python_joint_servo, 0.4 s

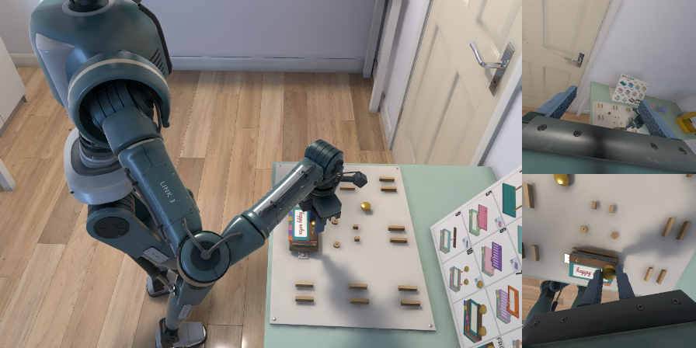R joints 22 60 -24 108 64 -98 -156, 399 -366 90, 1 1 -100, 7 -100 -1, 23. L joints 88 41 -33 122 76 -83 -128, 436 99 562, 72 -60 -36, -54 -80 27, 110. Torso joints 435. Base. Camera 105 -922 915, 19 66 -73, 95 -30 -1
right.servo_j([0.379, 1.049, -0.423, 1.893, 1.119, -1.711, -2.717])
right.gripper.move(0.023)
left.servo_j([1.540, 0.724, -0.578, 2.127, 1.320, -1.453, -2.234])
left.gripper.move(0.110)
torso.move(0.435)
base.move(0.000, 0.000, 0.000)

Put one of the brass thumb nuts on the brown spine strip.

right.servo_j([0.373, 1.055, -0.428, 1.928, 1.129, -1.722, -2.728])
right.gripper.move(0.018)
